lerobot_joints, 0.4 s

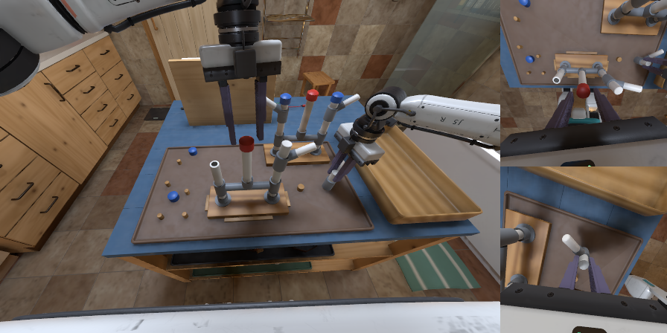R joints 92 55 -102 94 -87 78 -63, 483 -303 92, -1 5 -100, -98 -20 0, 24. L joints 109 8 -89 71 -61 102 -102, 437 -4 306, -20 -5 -98, 20 -98 1, 50. Torso joints 351. Base. Head -2 50. Camera 147 -3 545, 64 -2 -77, -3 -100 0
{"right_j1.pos": 91.9, "right_j2.pos": 55.2, "right_j3.pos": -102.4, "right_j4.pos": 94.2, "right_j5.pos": -87.2, "right_j6.pos": 77.7, "right_j7.pos": -63.0, "right_grip.pos": 19, "left_j1.pos": 109.0, "left_j2.pos": 8.2, "left_j3.pos": -89.5, "left_j4.pos": 70.7, "left_j5.pos": -61.1, "left_j6.pos": 101.6, "left_j7.pos": -102.4, "left_grip.pos": 39, "t1.pos": 350.6, "forward.pos": 0.0, "left.pos": 0.0, "turn_left.pos": 0.0, "pan.pos": -1.9, "tilt.pos": 49.9}

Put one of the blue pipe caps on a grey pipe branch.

{"right_j1.pos": 97.6, "right_j2.pos": 53.3, "right_j3.pos": -102.3, "right_j4.pos": 94.3, "right_j5.pos": -83.1, "right_j6.pos": 82.5, "right_j7.pos": -65.4, "right_grip.pos": 0, "left_j1.pos": 109.4, "left_j2.pos": 11.7, "left_j3.pos": -90.4, "left_j4.pos": 67.8, "left_j5.pos": -65.4, "left_j6.pos": 102.6, "left_j7.pos": -110.8, "left_grip.pos": 46, "t1.pos": 347.6, "forward.pos": -0.1, "left.pos": 0.0, "turn_left.pos": 0.0, "pan.pos": -1.8, "tilt.pos": 49.9}
